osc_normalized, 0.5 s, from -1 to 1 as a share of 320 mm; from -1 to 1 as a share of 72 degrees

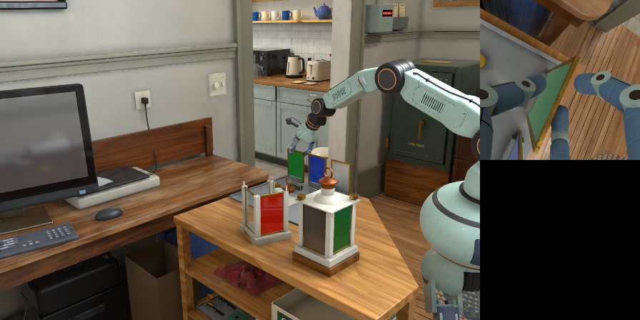R -619 -541 142, -41 -41 -82, -71 70 1, 30, tips 0 -23 147, 20 12 147, -20 11 147. Base. Camera 1260 -651 693, -95 -6 -30, -6 100 -3

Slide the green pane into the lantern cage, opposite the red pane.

[0.000, -0.001, -0.020, 0.000, 0.000, 0.000, 0.67, 0.000, 0.016, 0.000, -0.013, -0.010, 0.000, 0.016, -0.009, 0.000, 0.000, 0.000, 0.000]
